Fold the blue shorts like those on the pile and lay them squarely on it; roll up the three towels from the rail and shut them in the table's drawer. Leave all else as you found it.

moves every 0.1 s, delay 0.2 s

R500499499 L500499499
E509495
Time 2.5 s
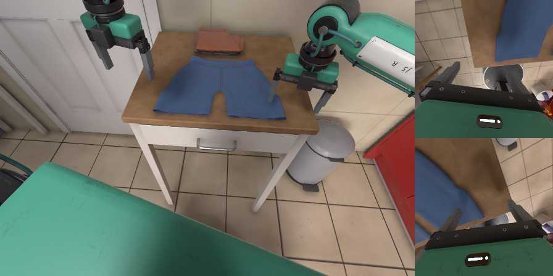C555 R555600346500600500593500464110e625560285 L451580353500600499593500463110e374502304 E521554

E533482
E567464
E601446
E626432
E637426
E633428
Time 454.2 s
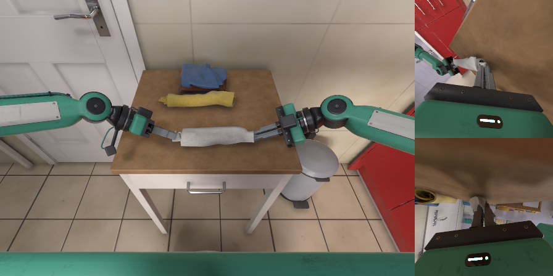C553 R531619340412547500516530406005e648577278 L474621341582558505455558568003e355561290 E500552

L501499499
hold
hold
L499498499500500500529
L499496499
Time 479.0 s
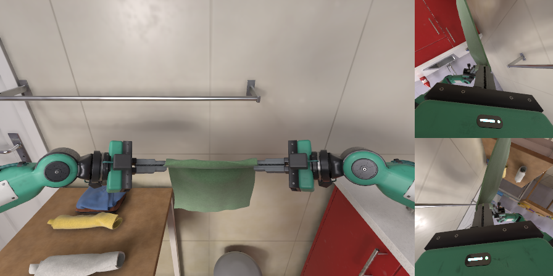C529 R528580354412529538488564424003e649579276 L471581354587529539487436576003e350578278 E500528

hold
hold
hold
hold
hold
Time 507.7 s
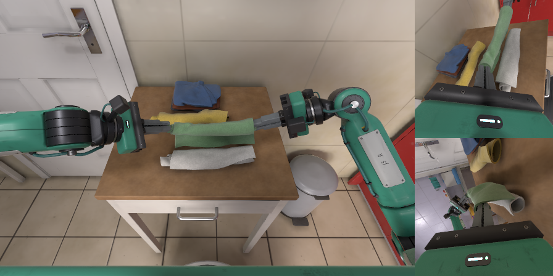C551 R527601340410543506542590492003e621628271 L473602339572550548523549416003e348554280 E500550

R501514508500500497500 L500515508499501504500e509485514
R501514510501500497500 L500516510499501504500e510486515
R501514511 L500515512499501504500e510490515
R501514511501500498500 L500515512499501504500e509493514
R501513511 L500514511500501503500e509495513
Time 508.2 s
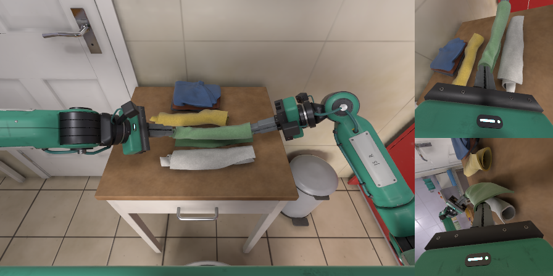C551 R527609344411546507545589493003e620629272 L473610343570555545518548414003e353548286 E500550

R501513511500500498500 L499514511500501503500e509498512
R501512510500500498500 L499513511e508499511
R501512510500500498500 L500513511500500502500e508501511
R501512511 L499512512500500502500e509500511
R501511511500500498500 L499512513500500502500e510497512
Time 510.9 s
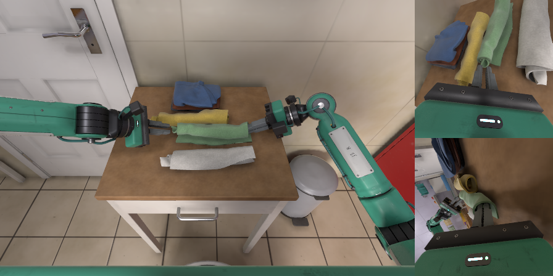C551 R527622356414550506550586492003e615630276 L466620354567560544513549413009e358540292 E500550

hold
hold
L498496498496495495527
L497492498491491491500
L496491498489490488500
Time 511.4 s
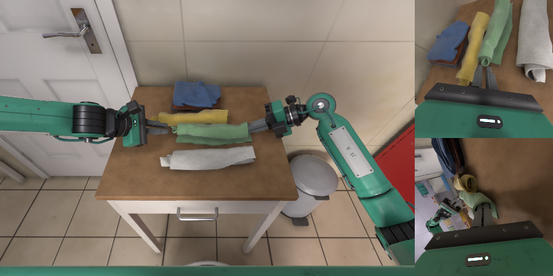C551 R527622356414550506550586492003e615630276 L466620354567560543513548413009e358540292 E500550

L497491498490490488500
L497492498490490488500
L497491498489491489500
L497491498489492489500
L497491499489492489500
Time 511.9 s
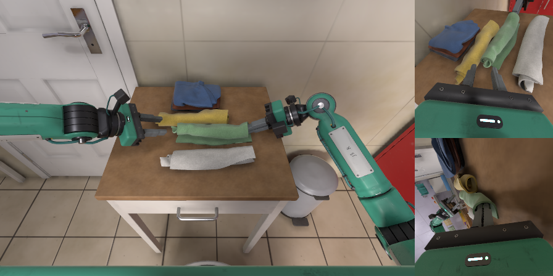C551 R527622356414550506550586492003e615630276 L464615353571554545540523411036e353545285 E500550

L497493499489492489500
L497492499489492489500
L497492498489492489500
L498493498488492489500
L499493499488493489500
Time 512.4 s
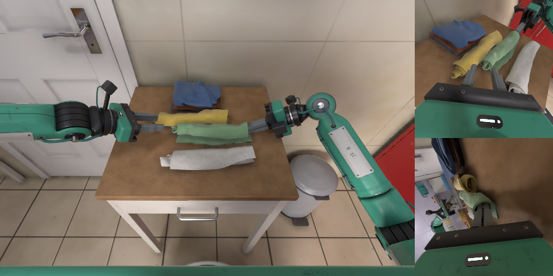C551 R527622356414550506550586492003e615630276 L462612353574549546553498415036e351545282 E500550

L499493500488493489500
L498494499488493490500
L498495498487493491500e507481504
L499494498487494491500e509478506
L500495499487495491500e510479507
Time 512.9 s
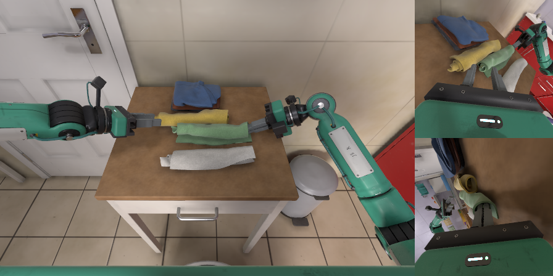C551 R527622356414550506550586492003e615630276 L461608353577544545561466429036e351539281 E500550

L500495499487495491500e510480507
L499495499487495491500e508483505
L499494499487496491500e505490503
L499495499487497491500e503495502
L499495500486498491500e502498502
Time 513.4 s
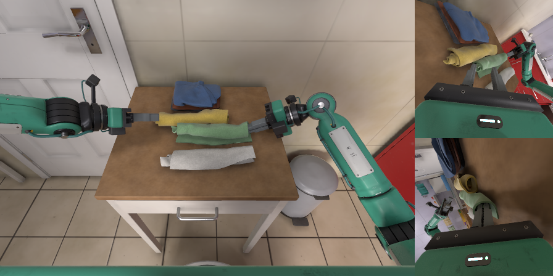C551 R527622356414550506550586492003e615630276 L460606353581542542559441445036e354531282 E500550

L499495500486498492500e502499502
L499496499486499493500e501500502
L499496499486499493500e502500503
L500496500485500493500e502500504
L500496500485500493500e503500505
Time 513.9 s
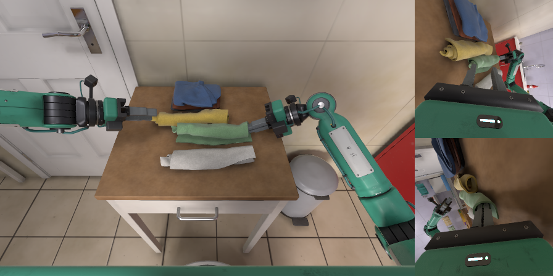C551 R527622356414550506550586492003e615630276 L460604353585539534550421465036e355530282 E500550

L500496500485500494500e505497506
L499496500485501494500e505497506
L500496500485501495500e505499507
L500497500485501496500e506498508
L500496499485502496500e507497509
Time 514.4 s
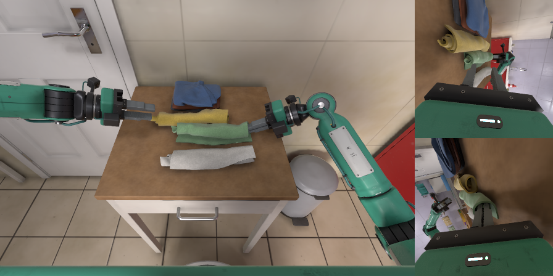C551 R527622356414550506550586492003e615630276 L459602354590538524542410485036e356529284 E500550

L500497500486502497500e507498509
L500498500491501498500
hold
L500499499499500500500
hold
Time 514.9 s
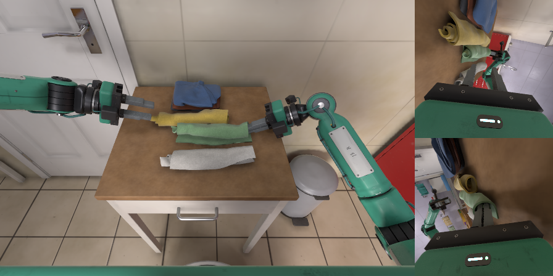C551 R527622356414550506550586492003e615630276 L459602354592537513537407505036e358528287 E500550

hold
L501499499501492500496
L501499499501484501500
L500498498500481501500
L500498498499483501500
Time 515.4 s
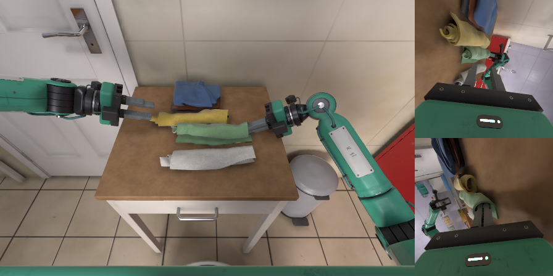C551 R527622356414550506550586492003e615630276 L459602354591537520536407508032e358528286 E500550

L500499499499484502500
L500500499499485502500
L500500499499486502500
L500500498499488503500
L500499498498490503500e496517497
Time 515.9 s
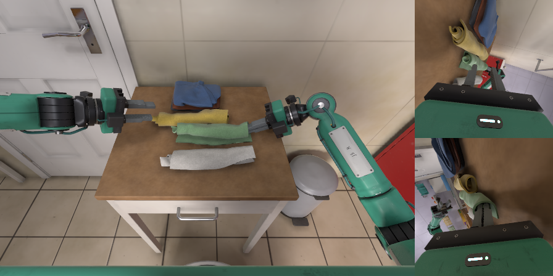C551 R527622356414550506550586492003e615630276 L459602354580541545535409520032e350536278 E500550

L501499499498491503500
L500499499497493503500
L500498499498495504500
L501498499497497504500e503494505
L501500499496499504500
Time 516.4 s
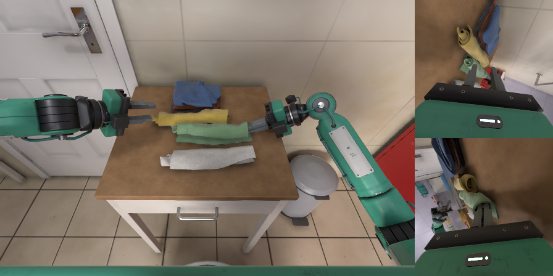C551 R527622356414550506550586492003e615630276 L459601354568548556537412530032e348543276 E500550

L500500499494500505500e508479508
L500499499492500507500e512471510
L500499499490500509500e517466513
L501499499489500509500e518467513
L500499499489500509500e516476512
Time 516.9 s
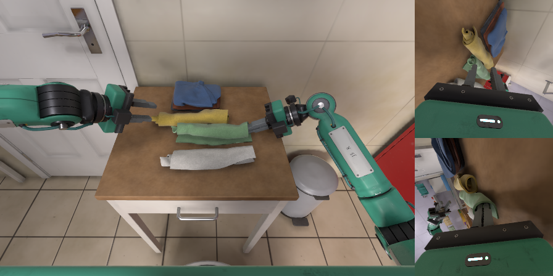C551 R527622356414550506550586492003e615630276 L459602354562561550546421541032e353532280 E500550

L500499499489501508500e511489511
L500499499491501506500
L501500498493500503500e505503508
L501499498495500501500
L501499498496501499500e498512503
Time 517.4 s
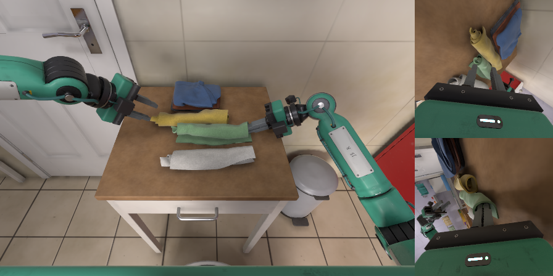C551 R527622356414550506550586492003e615630276 L459602354554575538555434552032e357525284 E500550

L500499499497501498500e495514501
L500499499497501497500
L500498499496501497500e496515501
L501499499496502497500
L500500499496502497500
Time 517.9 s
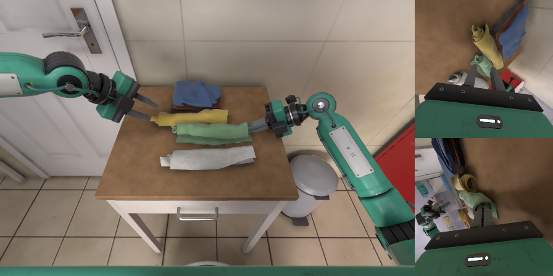C551 R527622356414550506550586492003e615630276 L459601354556576532554437556032e356530285 E500550

L500499499497502496500
L500499499497502495500
L501499499496503495500
L501499499495503494500
L501499499495503493500
